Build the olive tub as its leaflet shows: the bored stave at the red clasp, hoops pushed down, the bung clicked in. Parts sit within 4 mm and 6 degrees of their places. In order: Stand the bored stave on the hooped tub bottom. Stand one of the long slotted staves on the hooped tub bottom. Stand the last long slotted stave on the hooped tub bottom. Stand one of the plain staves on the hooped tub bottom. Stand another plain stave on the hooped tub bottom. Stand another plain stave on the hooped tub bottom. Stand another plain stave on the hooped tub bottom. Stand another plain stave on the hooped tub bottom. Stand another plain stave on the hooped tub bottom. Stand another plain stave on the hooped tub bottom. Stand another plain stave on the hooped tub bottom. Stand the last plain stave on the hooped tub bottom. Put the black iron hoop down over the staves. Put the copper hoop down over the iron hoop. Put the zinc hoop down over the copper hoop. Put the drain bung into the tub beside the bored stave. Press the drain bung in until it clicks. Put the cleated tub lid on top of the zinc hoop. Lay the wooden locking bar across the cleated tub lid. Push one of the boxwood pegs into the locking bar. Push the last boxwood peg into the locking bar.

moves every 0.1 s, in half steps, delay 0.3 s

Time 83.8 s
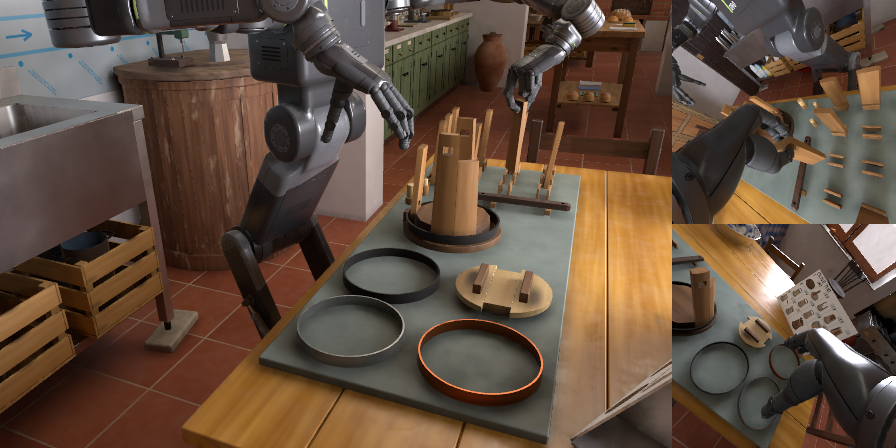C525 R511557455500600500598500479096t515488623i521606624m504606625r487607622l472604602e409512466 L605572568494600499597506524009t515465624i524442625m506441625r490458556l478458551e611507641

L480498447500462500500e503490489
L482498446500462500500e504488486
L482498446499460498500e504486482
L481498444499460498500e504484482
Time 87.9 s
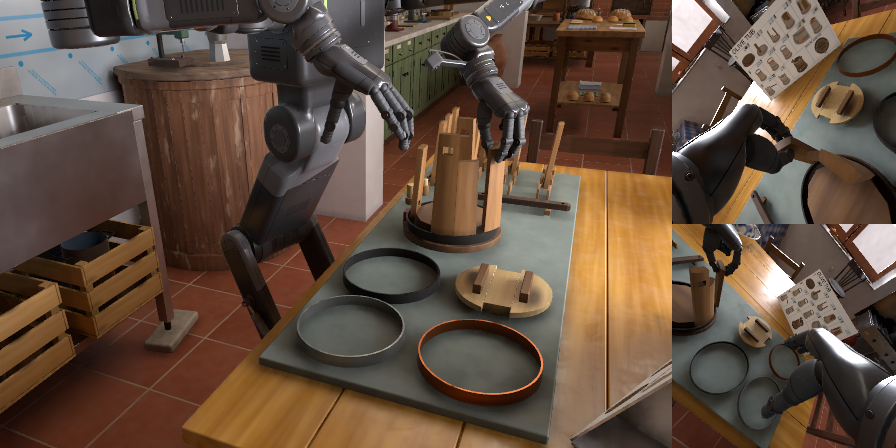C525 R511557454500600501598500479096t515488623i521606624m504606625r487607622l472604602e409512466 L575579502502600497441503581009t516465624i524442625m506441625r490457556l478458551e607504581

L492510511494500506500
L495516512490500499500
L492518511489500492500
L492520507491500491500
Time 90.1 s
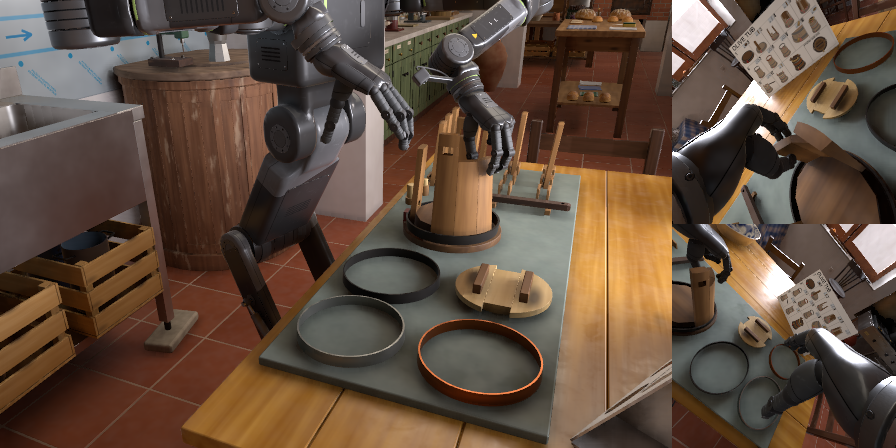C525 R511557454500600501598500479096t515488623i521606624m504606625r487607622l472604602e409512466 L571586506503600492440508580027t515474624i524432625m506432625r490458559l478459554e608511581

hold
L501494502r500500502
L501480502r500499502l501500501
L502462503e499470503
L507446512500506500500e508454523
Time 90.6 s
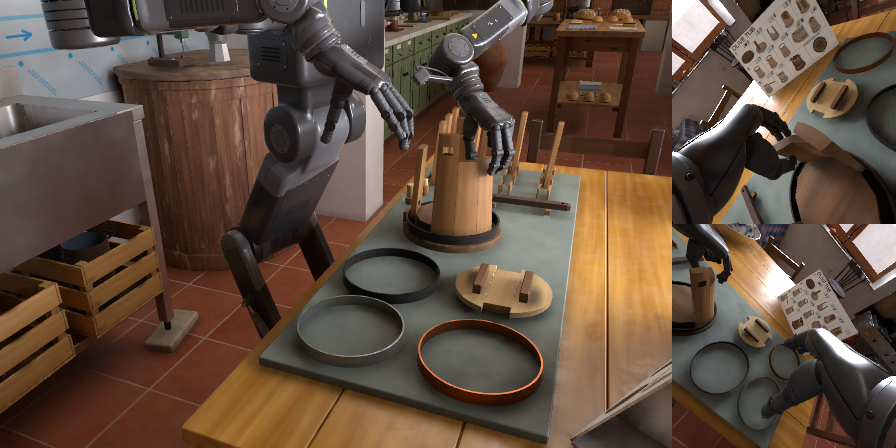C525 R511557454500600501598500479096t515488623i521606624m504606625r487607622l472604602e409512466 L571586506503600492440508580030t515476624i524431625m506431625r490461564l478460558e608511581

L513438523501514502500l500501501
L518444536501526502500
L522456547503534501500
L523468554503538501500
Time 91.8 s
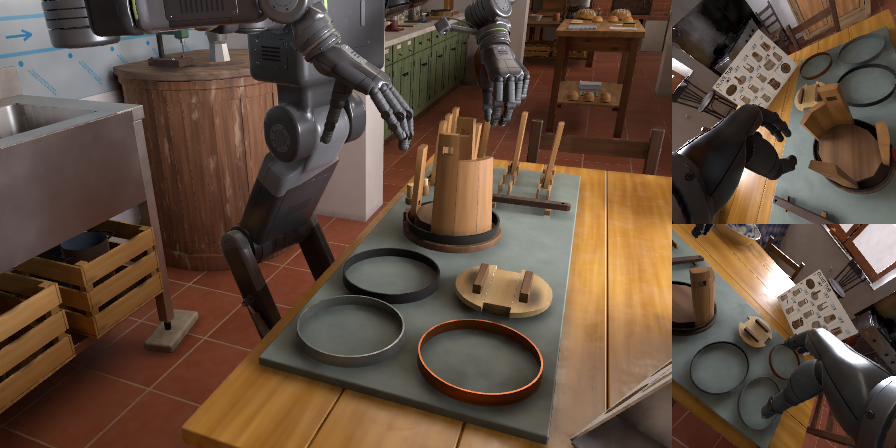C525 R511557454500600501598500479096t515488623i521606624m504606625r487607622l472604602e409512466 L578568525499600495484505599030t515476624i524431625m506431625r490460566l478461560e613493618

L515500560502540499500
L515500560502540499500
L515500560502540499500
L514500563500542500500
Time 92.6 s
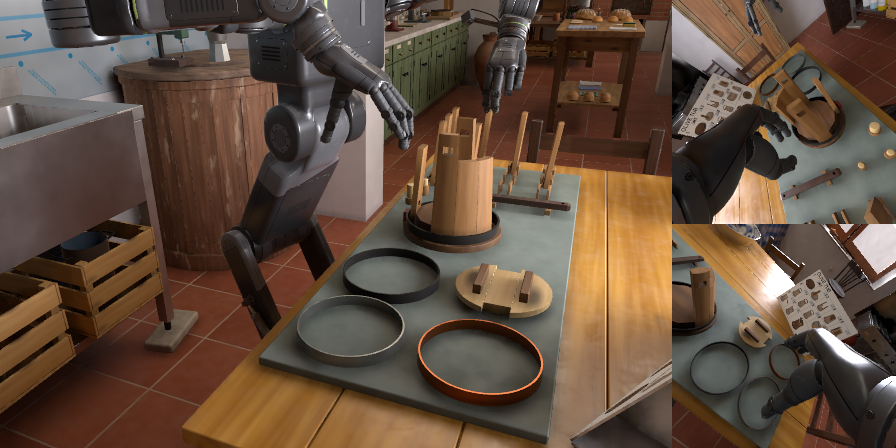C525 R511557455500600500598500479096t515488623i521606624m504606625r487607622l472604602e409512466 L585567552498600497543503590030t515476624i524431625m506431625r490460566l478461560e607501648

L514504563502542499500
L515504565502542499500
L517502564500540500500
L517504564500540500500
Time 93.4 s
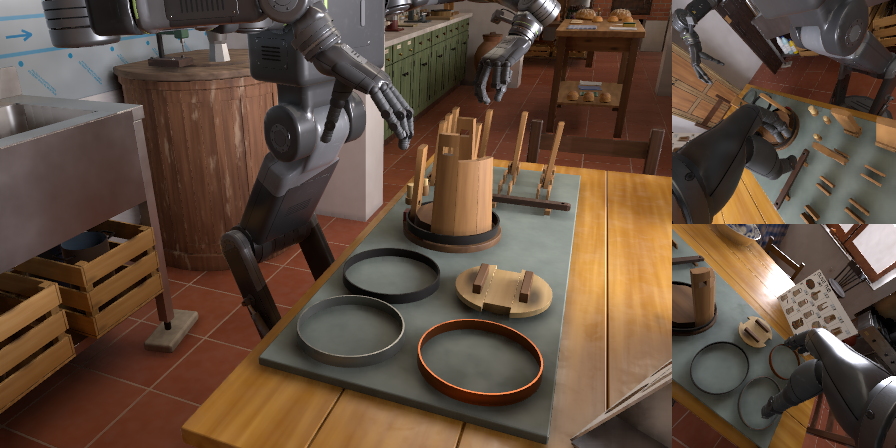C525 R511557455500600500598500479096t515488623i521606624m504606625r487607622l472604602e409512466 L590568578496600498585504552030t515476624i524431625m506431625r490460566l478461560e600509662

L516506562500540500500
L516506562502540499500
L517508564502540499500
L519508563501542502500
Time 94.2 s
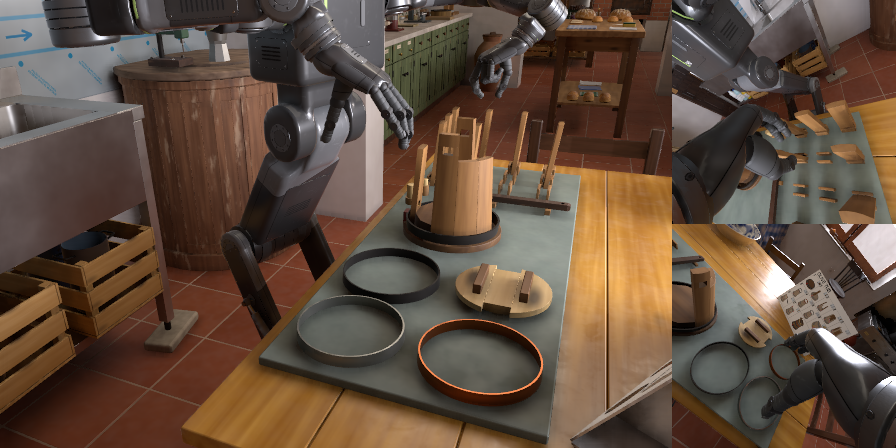C525 R511557455500600500598500479096t515488623i521606624m504606625r487607622l472604602e409512466 L596571603495600500600505501030t515476624i524431625m506431625r490460566l478461560e595511669

L518532552501536502500
L511542533503524501500
L505544513502512499500
L501528502
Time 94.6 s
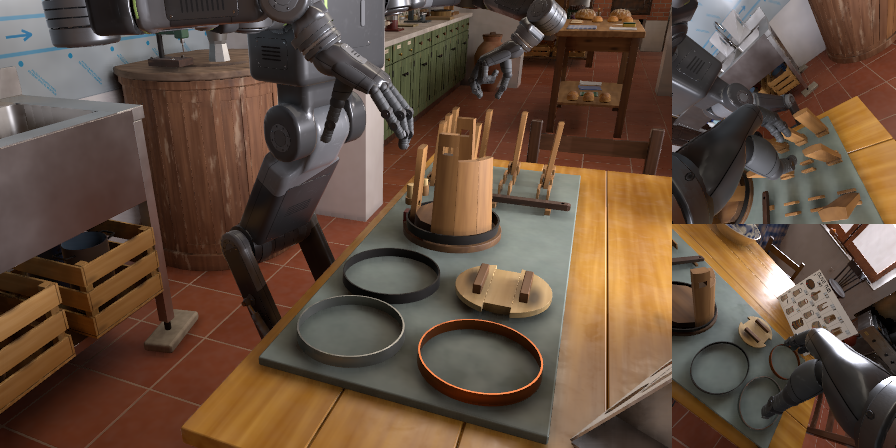C525 R511557455500600500598500479096t515488623i521606624m504606625r487607622l472604602e409512466 L600574617494600501595506469030t515476624i524431625m506431625r490460566l478461560e593513671

hold
hold
hold
hold
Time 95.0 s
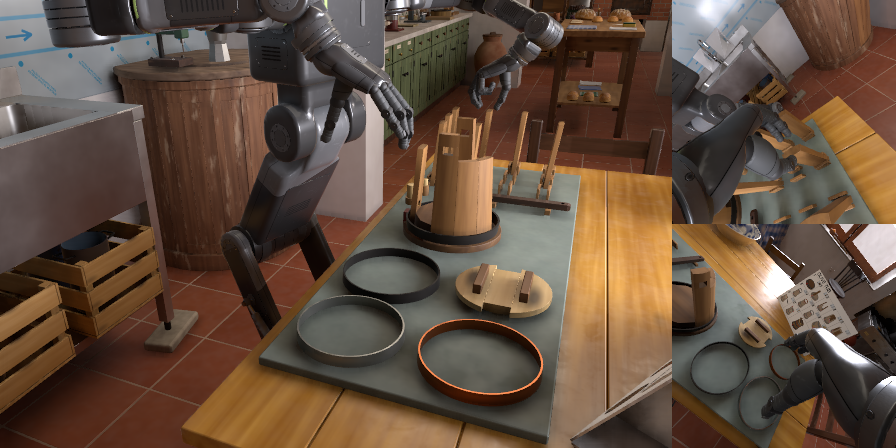C525 R511557455500600500598500479096t515488623i521606624m504606625r487607622l472604602e409512466 L601582622493600502591507458030t515476624i524431625m506431625r490460566l478461560e593513671

L502500499
L503500496
hold
L501498497
hold
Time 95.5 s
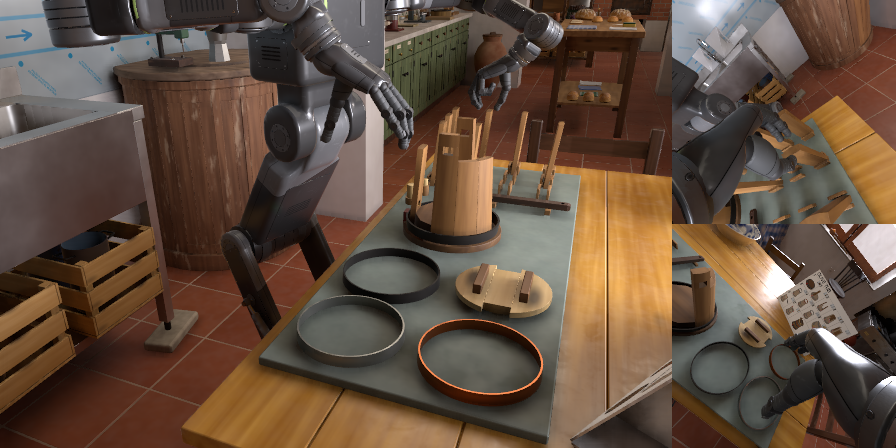C525 R511557455500600500598500479096t515488623i521606624m504606625r487607622l472604602e409512466 L601583622494600502591507459030t515476624i524431625m506431625r490460566l478461560e593513671

hold
L502512499t500495500i500505500m500506500
L503524498t500490500i500511500m500511500
L503530498t500489500i500511500m500511500
L503528496t500492500i500505500m500506500
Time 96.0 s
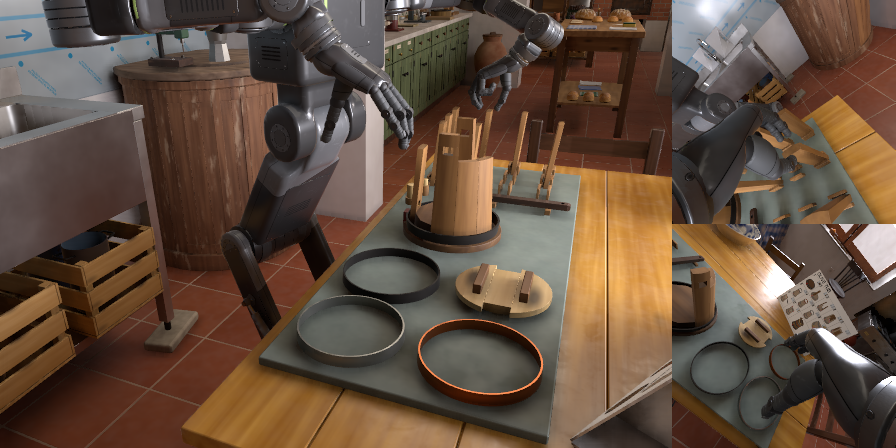C525 R511557455500600500598500479096t515488623i521606624m504606625r487607622l472604602e409512466 L601583621494600502591507459030t515476624i524431625m506431625r490460566l478461560e594513670

L501518497502500499500t500497500i500503500m500503500
Lt500498499i499502499m500503498r500500499
Lt501492497i499505498m500505497r500500497l501500498
Lt501487495i498507497m499507496
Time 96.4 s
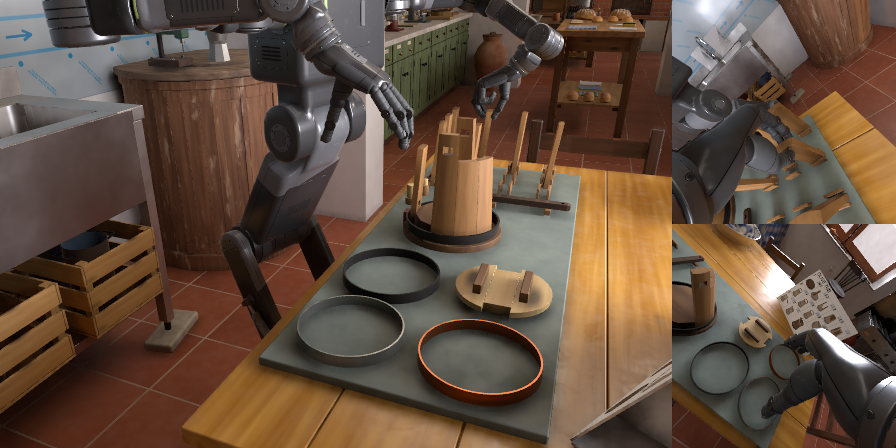C525 R511557455500600500598500479096t515488623i521606624m504606625r487607622l472604602e409512466 L602588621494600503591507459011t515467624i524441626m506441626r490460566l478461560e595513668

Li499506498r500500497l501499497
Lt501487496i499506498r500500497l501500497
L502494499m500506498r500500497
L502480499i499507498r500500497l500500498
L500462500r500500497l500500498
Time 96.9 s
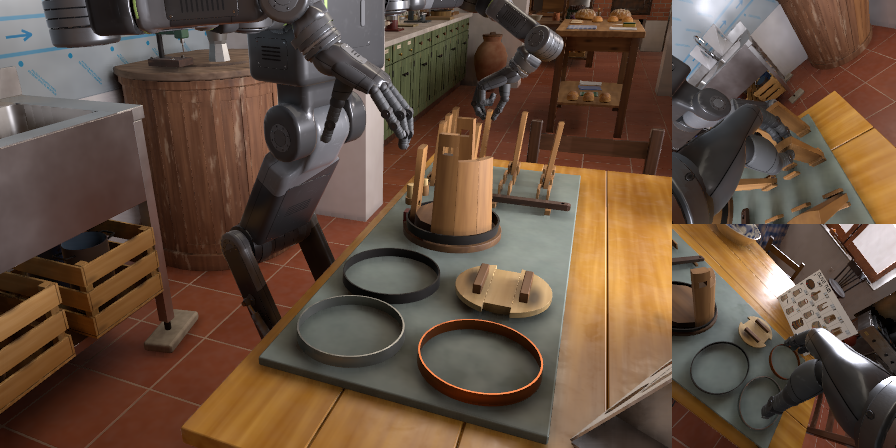C525 R511557455500600500598500479096t515488623i521606624m504606625r487607622l472604602e409512466 L602589621494600503591507459009t515466624i523442625m506442625r490460564l479461557e596514668

L499450498500498500500
L499446494500492500500i499506498r500499497l500499498
L499452478500482500500
L497462463500470500500
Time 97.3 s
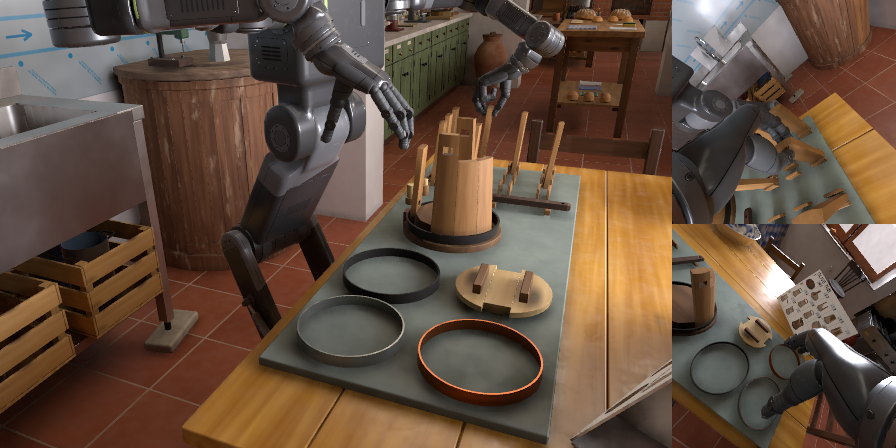C525 R511557455500600500598500479096t515488623i521606624m504606625r487607622l472604602e409512466 L602586621494600503591507459009t515466624i524442625m506442625r490460560l479461554e595513669

L496472452500464500500r500499498l500499498
L495480450500462500500
L495486450500460500500
L496488452498460501500r499498499l500499500
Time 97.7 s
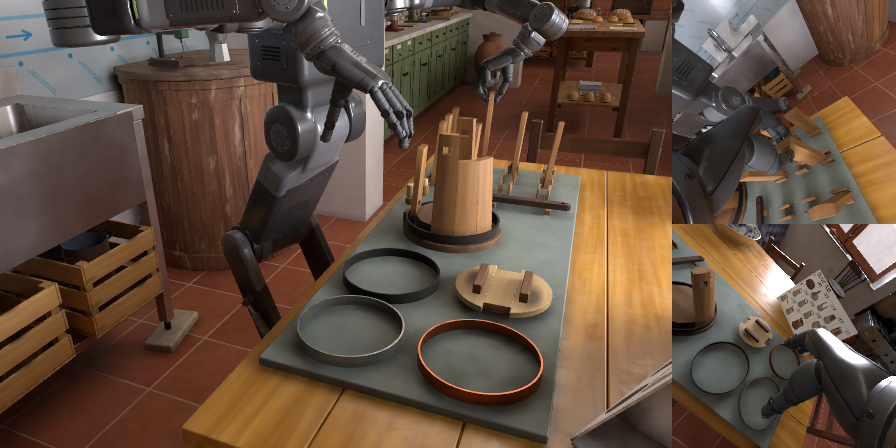C525 R511557455500600500598500479096t515488623i521606624m504606625r487607622l472604602e409512466 L602576617494600502595506470009t515466624i524442625m506442625r490459558l479460553e594513670

L496490452498462501500
L495492450500462500500
L496494447500460500500
L496494447499460498500
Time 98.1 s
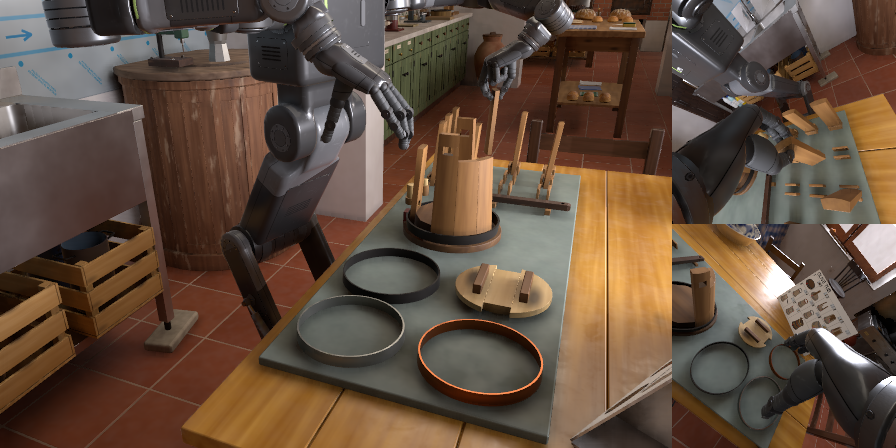C525 R511557455500600500598500479096t515488623i521606624m504606625r487607622l472604602e409512466 L601573607494600501600506498009t515466624i524442625m506442625r490458556l478459551e595512668

L496494447499460498500
L496494447499460498500
L496494447498462501500
L496496447498462501500
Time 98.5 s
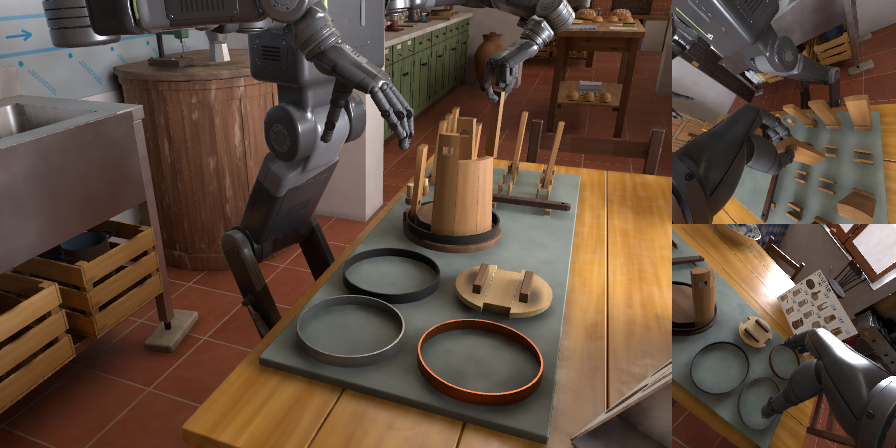C525 R511557455500600500598500479096t515488623i521606624m504606625r487607622l472604602e409512466 L600572596494600499596506526009t515466624i524442625m506442625r490457556l478458551e597512667

L496496447499460498500
Re502500499 L494496448499460498500e504492495
L493496447499462498500
L496496447499462498500
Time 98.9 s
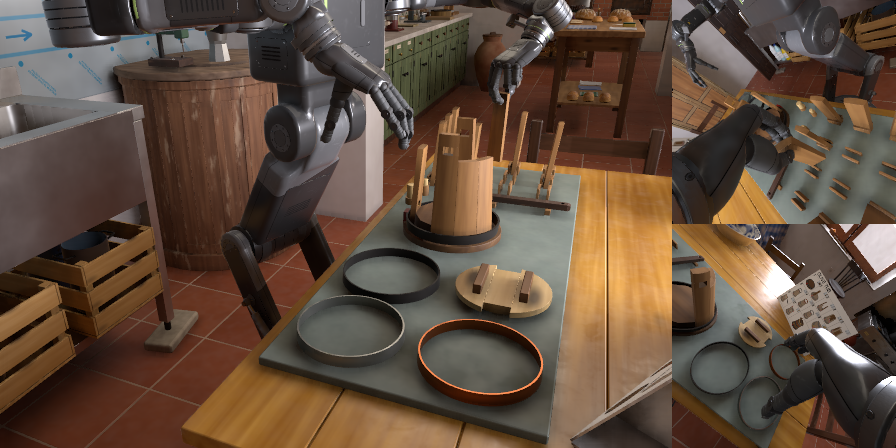C525 R511557455500600500598500479096t515488623i521606624m504606625r487607622l472604602e409512466 L599571586494600498587506549009t515466624i524442625m506442625r490457556l478458551e598512666

L496496447500460500500
L496496447500460500500
L496496447499462498500
L496498447499462498500
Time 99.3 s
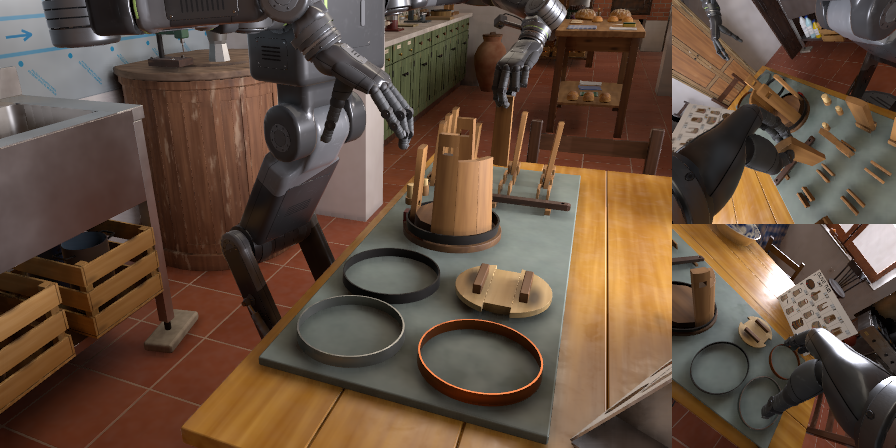C525 R511557455500600500598500479096t515488623i521606624m504606625r487607622l472604602e409512466 L598570574496600496568505574009t515466624i524442625m506442625r490457556l478458551e599510664

L496498447500460500500
L496498447500460500500
L497496449499460498500
L497498449499460498500e519482464
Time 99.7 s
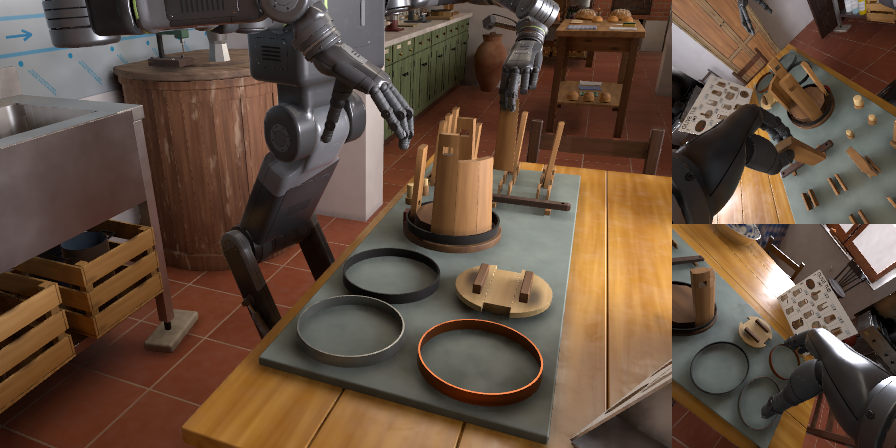C525 R511557455500600500598500479096t515488623i521606624m504606625r487607622l472604602e409512466 L598570563498600496545505589009t515466624i524442625m506442625r490457556l478458551e601510660

L497498449498460501500
L497498449500460500500
L496500452500460500500
L496500452500460500500
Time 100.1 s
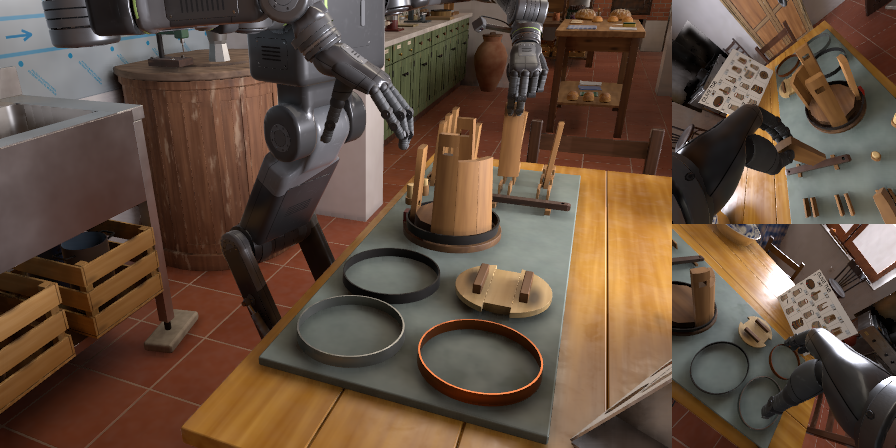C525 R511557455500600500598500479096t515488623i521606624m504606625r487607622l472604602e409512466 L597570552500600496517504598009t515466624i524442625m506442625r490457556l478458551e605507653

L496500452500460500500
L496500452500460500500
L493500451499460498500
L493500454499460498500e514502422
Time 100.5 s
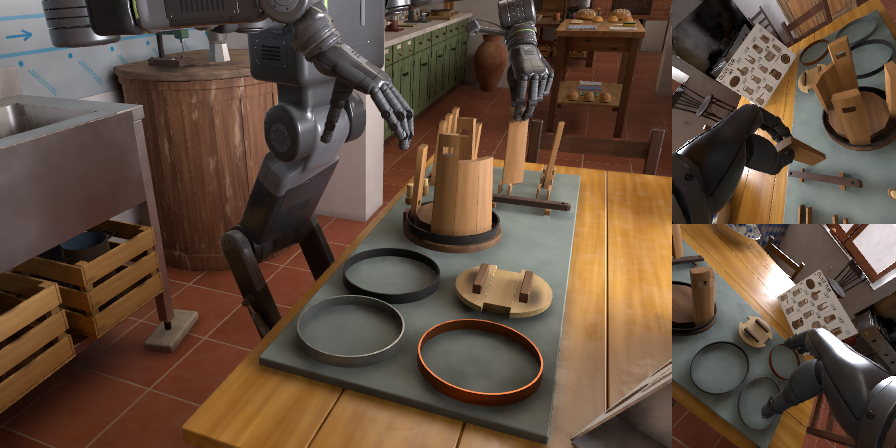C525 R511557455500600500598500479096t515488623i521606624m504606625r487607622l472604602e409512466 L596570541500600496489504599009t515466624i524442625m506442625r490457556l478458551e610505643

L491502455500460500500e512500422
L492502456500460500500e508500420
L490504457500460500500e504506417
L490504457500460500500e499502411
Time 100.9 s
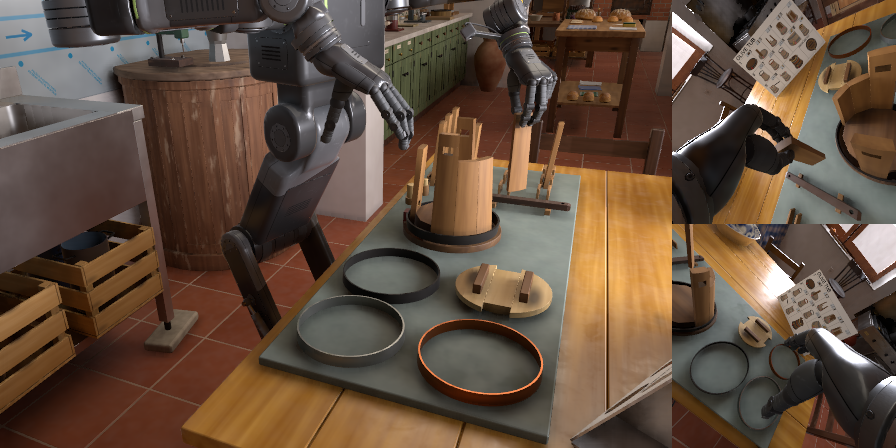C525 R511557455500600500598500479096t515488623i521606624m504606625r487607622l472604602e409512466 L595570533502600496466504594009t515466624i524442625m506442625r490457556l478458551e614506628

Re500500500 L488508458500460500500
L487504459499460498500
L483510466500460500500
L481504465500462500500
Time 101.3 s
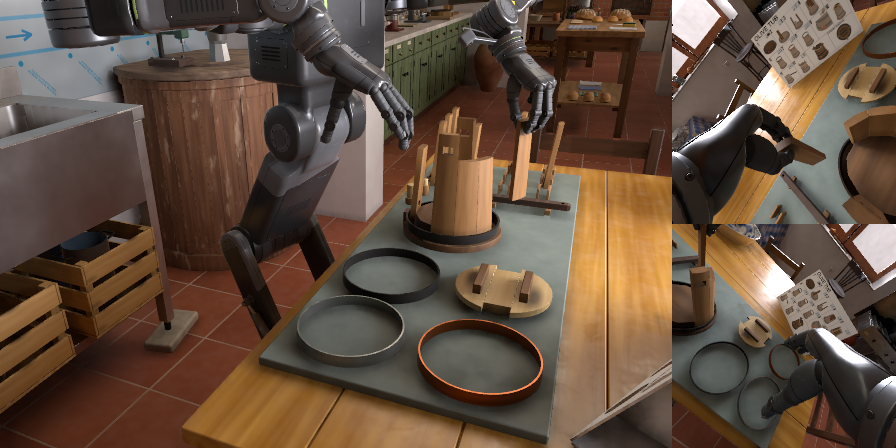C525 R511557455500600501598500479096t515488623i521606624m504606625r487607622l472604602e409512466 L593572522502600497438504578009t515466624i524442625m506442625r490457556l478458551e615507611

L475514471500462500500e479512420
L469518476500464500500e471514420
L466520492500476500500e479516445
L466520505500488500500e486516467
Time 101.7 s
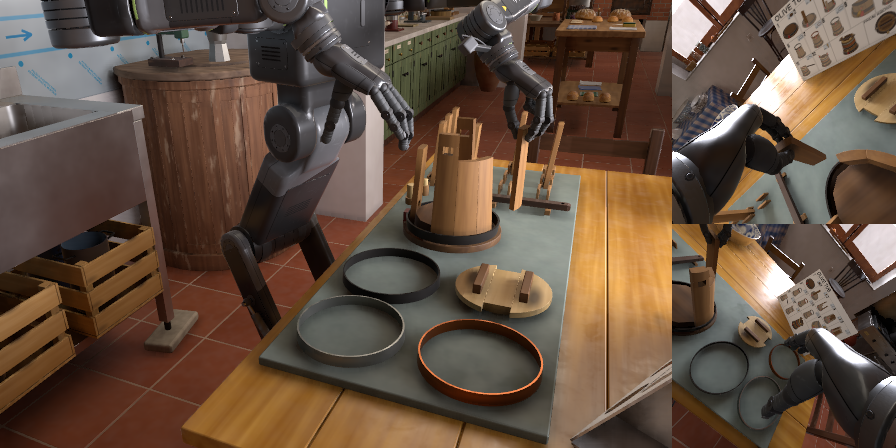C525 R511557454500600500598500479096t515488623i521606624m504606625r487607622l472604602e409512466 L590573514503600498418504557009t515466624i524442625m506442625r490457556l478458551e612509594

L479512512
hold
hold
hold
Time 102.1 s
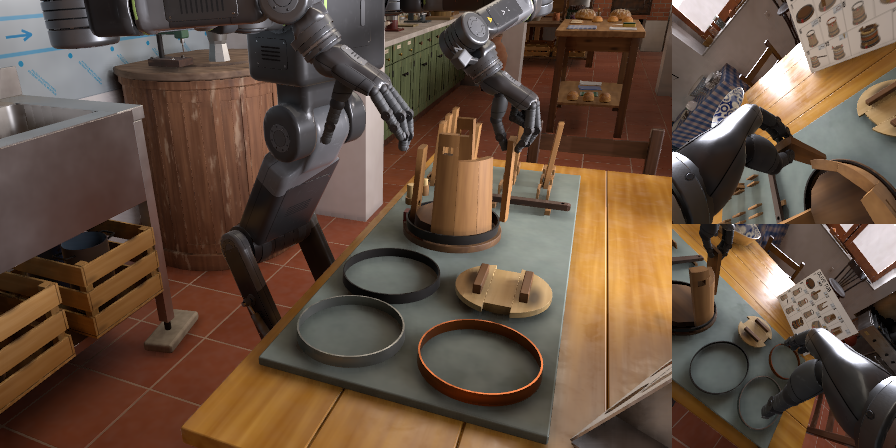C525 R511557454500600501598500479096t515488623i521606624m504606625r487607622l472604602e409512466 L584577510503600498409504542009t515466624i524442625m506442625r490457556l478458551e608513582

hold
hold
L500498504
hold
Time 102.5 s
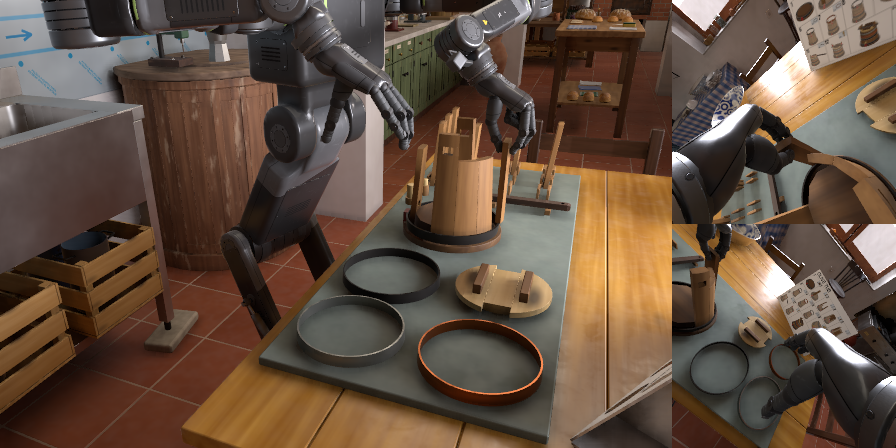C525 R511557455500600500598500479096t515488623i521606624m504606625r487607622l472604602e409512466 L582578511503600498409504541009t515466624i524442625m506442625r490457556l478458551e608513581

hold
hold
L493504508500496500500
L485508510500494500500
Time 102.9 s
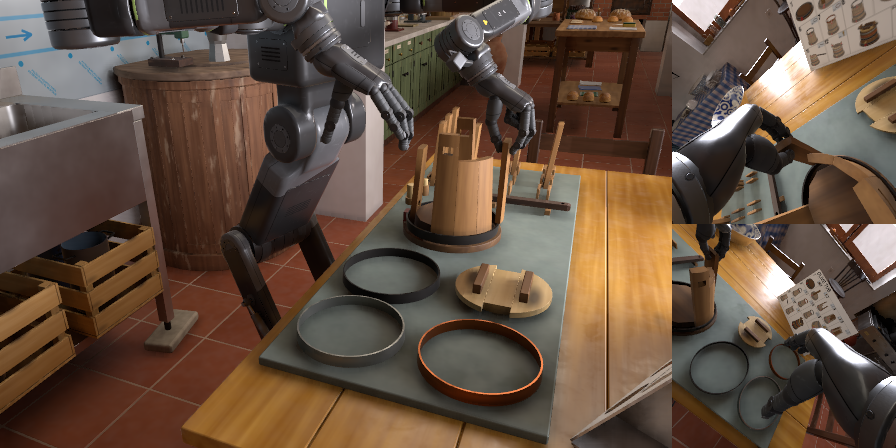C525 R511557454500600501598500479096t515488623i521606624m504606625r487607622l472604602e409512466 L582578511503600499409504541009t515466624i524442625m506442625r490457556l478458551e608513581

L483506510500496504500
L486502508499498507500
L489504509497500506500
L490510508494500501500
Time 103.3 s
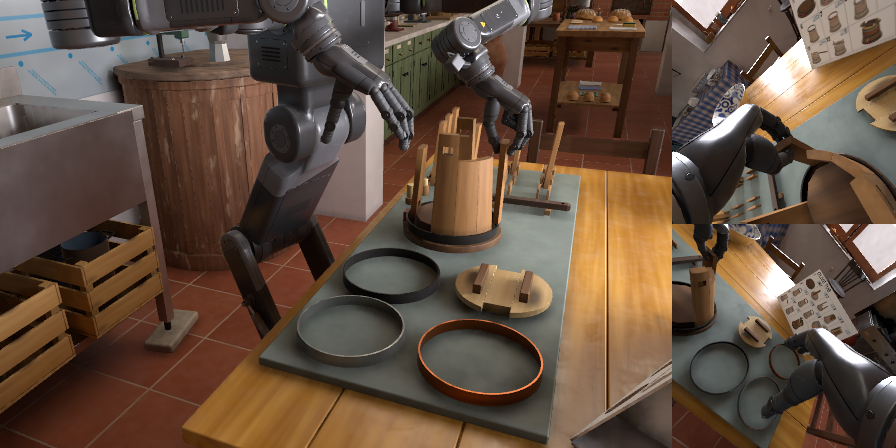C525 R511557454500600501598500479096t515488623i521606624m504606625r487607622l472604602e409512466 L582579512503600499408504539009t515466624i524442625m506442625r490457556l478458551e607514581

L490516506492500493500
L489520504492500486500
L490520503498500488500
L494518501501500493500
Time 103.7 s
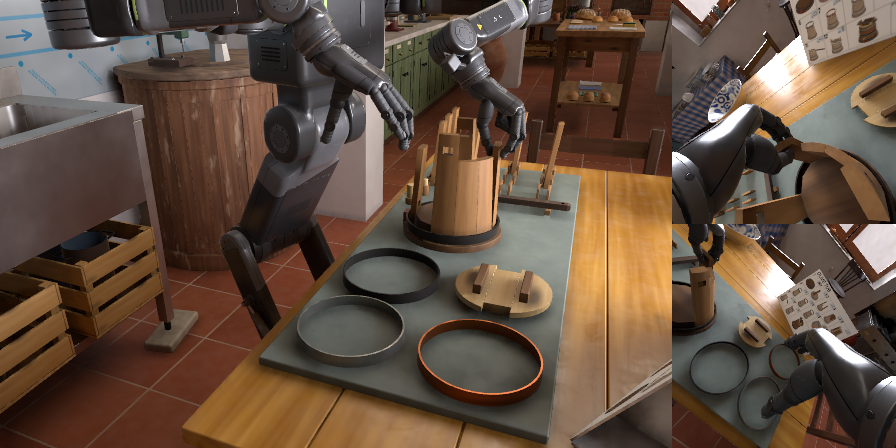C525 R511557454500600501598500479096t515488623i521606624m504606625r487607622l472604602e409512466 L579581513500600497408501538009t515466624i524442625m506442625r490457556l478458551e608516581

L498512501
hold
L502502503500500500500
hold
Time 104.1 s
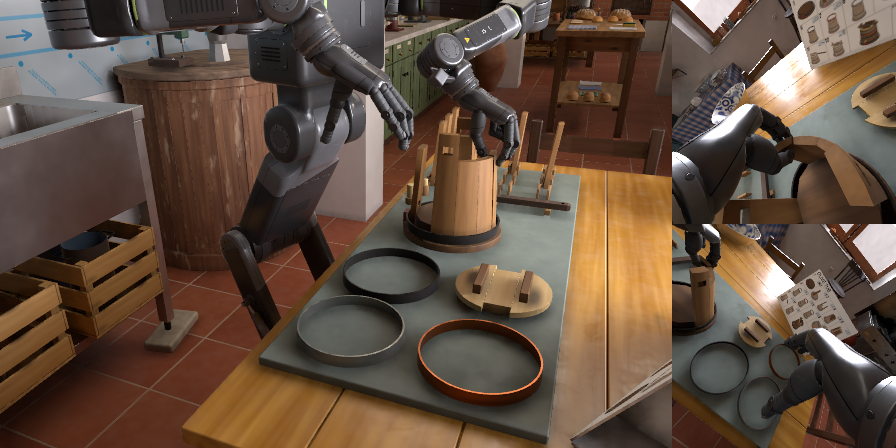C525 R511557454500600501598500479096t515488623i521606624m504606625r487607622l472604602e409512466 L577585513508600494408509538009t515466624i524442625m506442625r490457556l478458551e606519578

Lt501490497i499505498m500505498
Lt500497499i500502499m500502499
Lt500501500i500499500m500499500
Lt500501500i500498500
Lt500502500i500498500m500498500
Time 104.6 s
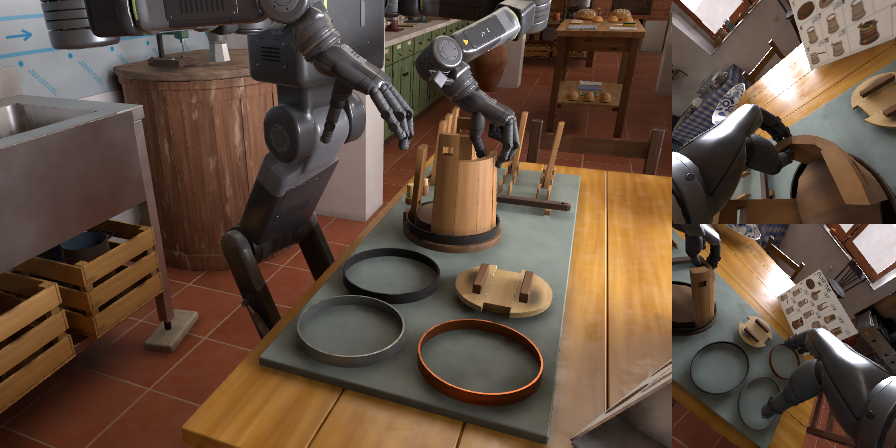C525 R511557454500600500598500479096t515488623i521606624m504606625r487607622l472604602e409512466 L577586513508599494408510538009t515466624i524443625m506442625r490457556l478458551e606519577

Lt500502500i500497500m500497500
Lt500506500i500493500m500492500r500501501l500501501
Lt500507500i500491500m500491500r500501502l500500503
Lr500502506l500501504
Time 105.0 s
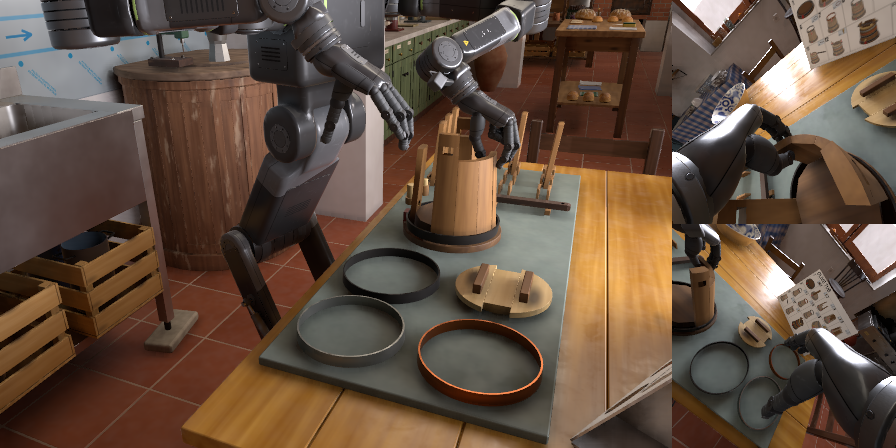C525 R511557454500600501598500479096t515488623i521606624m504606625r487607622l472604602e409512466 L577586513508599494408510538013t515469624i524440625m506440625r490457556l478458551e606520578

Lr500501504l501502506
Lr500501506
Lr500501505l501501502
L499494503l500500502
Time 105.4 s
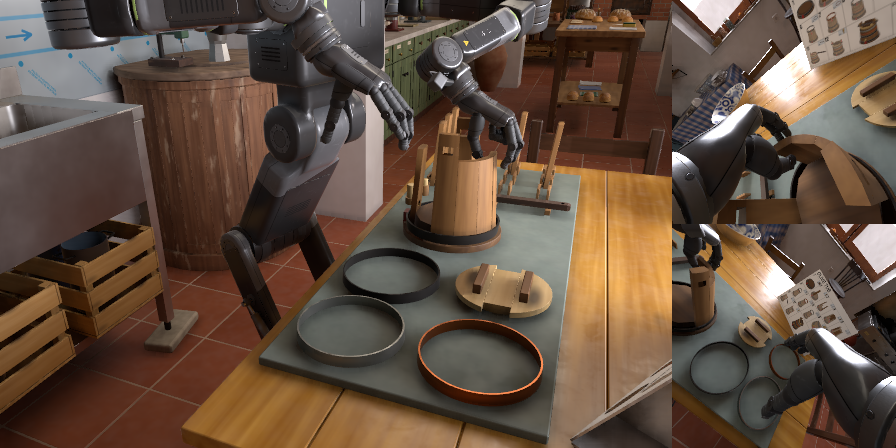C525 R511557454500600501598500479096t515488623i521606624m504606625r487607622l472604602e409512466 L577586513508599494408510538029t514475624i524432625m506432625r490459560l478459554e606520578

L499480503r500500502
L502462503r500500501e504472503
L509448509l501500501
L520442519501500502500
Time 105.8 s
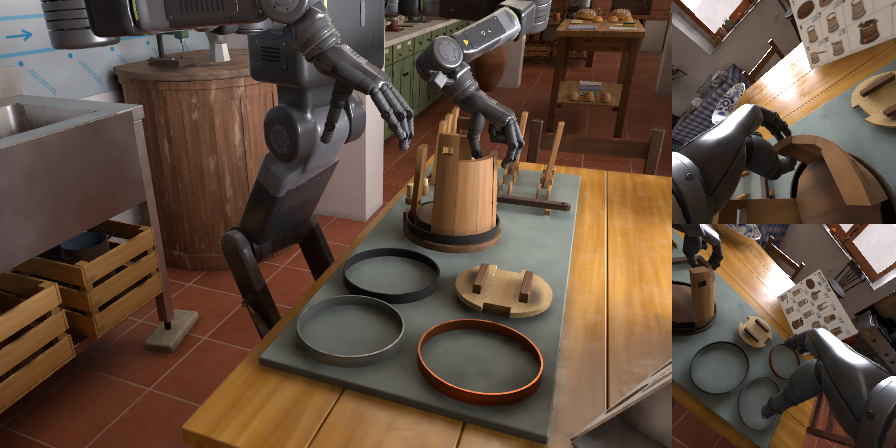C525 R511557454500600501598500479096t515488623i521606624m504606625r487607622l472604602e409512466 L577586513508599494408510538030t514476624i524431625m506431625r490460565l478460558e606520578

L541446541502500503500
L559450561501502506500e534464593
L572464577502502508500e535468616
Re500498500 L575476582504502507500e526478625
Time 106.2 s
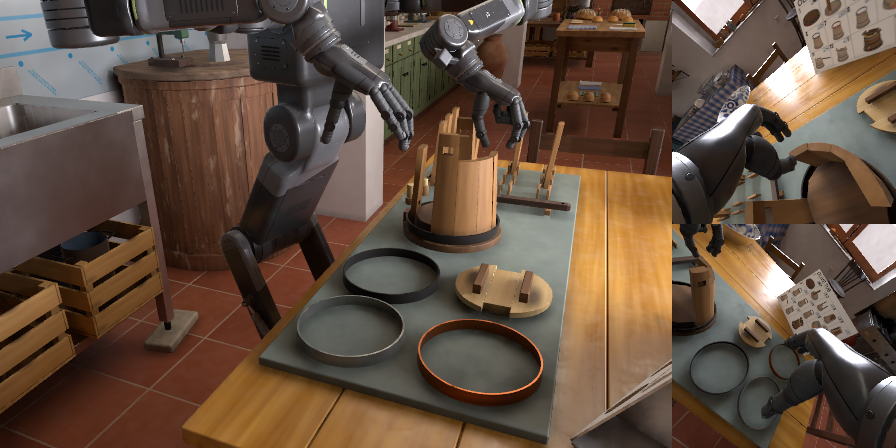C525 R511557454500600501598500479096t515488623i521606624m504606625r487607622l472604602e409512466 L579575516507600494408509538030t514476624i524431625m506431625r490460566l479460559e607513581

L576484583503502505500e516484628
Re500512500 L575496586506502506500
L572492584503502505500
L572502588504502507500e483504631
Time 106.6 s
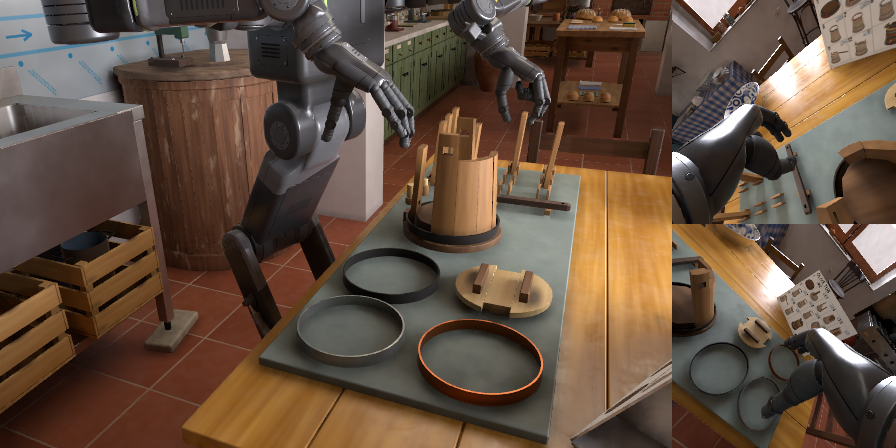C525 R511557455500600500598500479096t515488623i521606624m504606625r487607622l472604602e409510466 L594569531503600496408504540030t514476624i524431625m506431625r490460566l479460559e614507603

L572498588503502505500e475498624
L572504588506502506500
L572508588
L572510588503500505500
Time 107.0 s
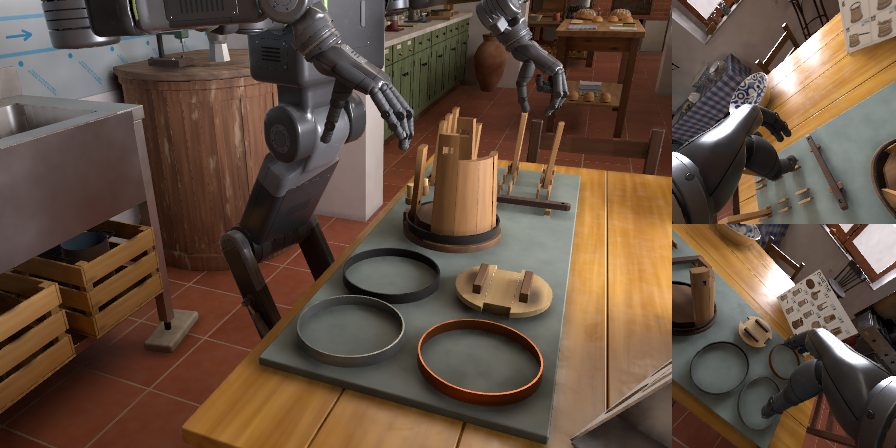C525 R511557454500600500598500479096t515488623i521606624m504606625r487607622l472604602e409512466 L609568549498600499409499541030t514476624i524431625m506431625r490460566l479460559e613507631

L569514587503500505500
L566518587505502504500
L561532581505502504500
L552544569
